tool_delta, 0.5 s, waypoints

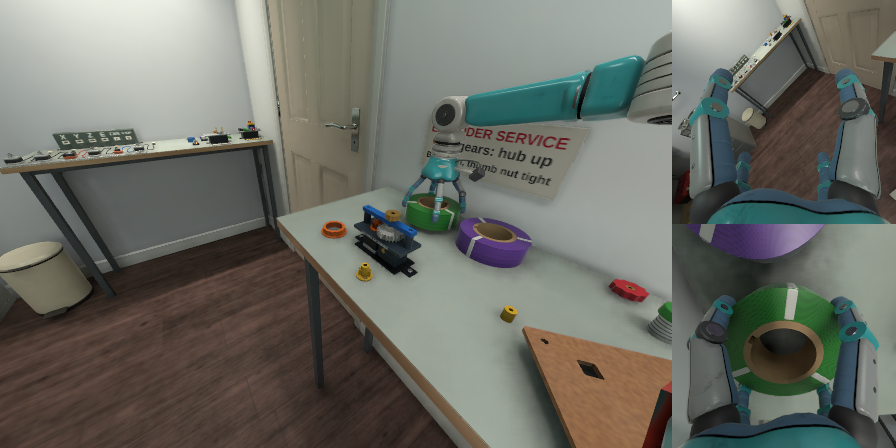R 251 252 531, 0 100 0, -96 0 27, 124, tips 0 -69 124, 68 0 124, 0 68 124, -69 0 124. L -449 -122 12, -23 35 91, 94 -16 30, 126, tips 0 73 123, 73 0 123, 0 -73 123, -73 0 123. Base. Head -32 30. Camera 1239, 0 50 87, 100 0 0

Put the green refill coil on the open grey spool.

R520519414493492505485t500538502i441500495m500440495r560500496 L500500499500500500500 B500500500 E501500
